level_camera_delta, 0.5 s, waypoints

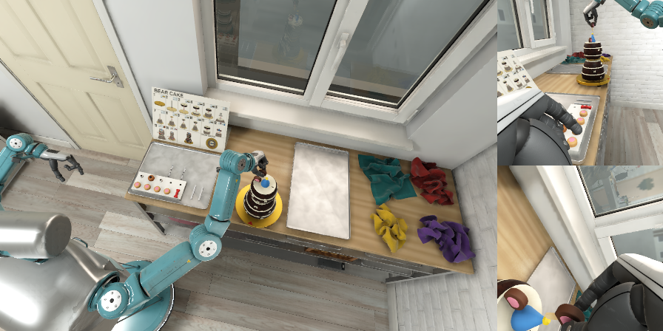R 118 880 469, 46 87 -20, 39 2 92, 1, tips 15 35 124, 16 57 125, 7 44 67. L -696 1043 508, 34 75 -57, -92 14 -36, 44, tips 15 -6 124, 15 -87 126, 6 -44 75. Base. Camera 1263, 6 87 49, 100 -7 0

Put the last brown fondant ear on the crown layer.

R554556486500503499499t501504499i500495499m500500501 L500500500500500500501t499501501i500500499m500500500 B500500500
